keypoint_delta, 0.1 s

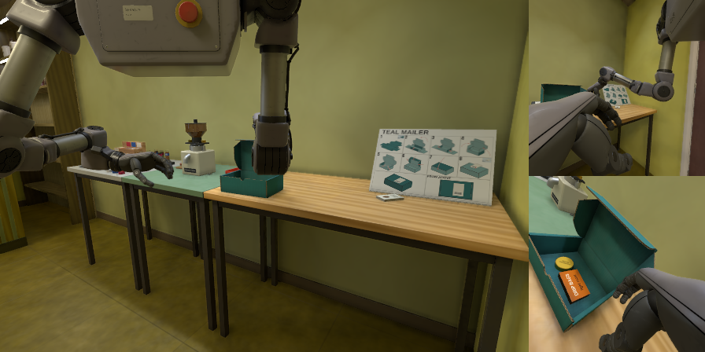R 52 203 1103, 0 100 0, 10 0 99, 61, tips 15 9 124, 24 85 125, 5 85 126, -11 40 66, -27 38 59. L -327 177 821, 68 61 -41, -72 44 -54, 48, tips 15 -16 124, 23 -79 125, 5 -78 125, -14 -79 122, -35 -79 109. Base. Camera 1110, 0 21 98, 100 2 0

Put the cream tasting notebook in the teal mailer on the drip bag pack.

R500500500500500504499500495t500501500i500500500m500500500r500500500l500500500 L500500500496502497503498502t500500500i500500500m500500500r500500500l500500500 B500498496
